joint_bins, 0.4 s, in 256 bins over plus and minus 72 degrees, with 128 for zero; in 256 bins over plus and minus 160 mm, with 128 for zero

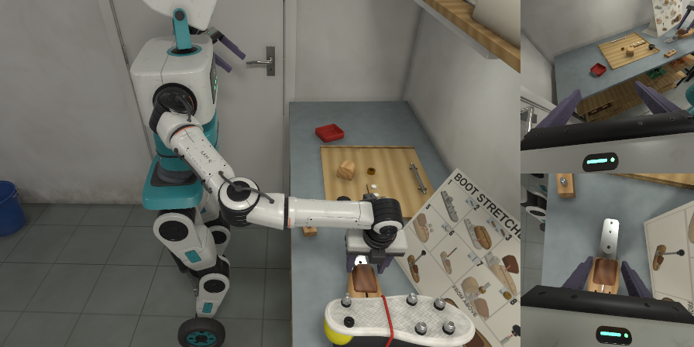R joints 62 57 -57 55 -92 87 -89, 522 -476 70, 4 26 -96, 99 -13 0, 68. L joints -40 28 108 144 -56 101 -20, 204 377 321, 74 -32 -59, -41 -91 -2, 128. Torso joints 390. Base. Camera 248 -1067 843, 2 80 -60, 100 -5 -4

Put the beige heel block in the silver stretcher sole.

130 123 129 142 128 126 154 143 128 128 128 128 128 128 128 255 128 128 128 128
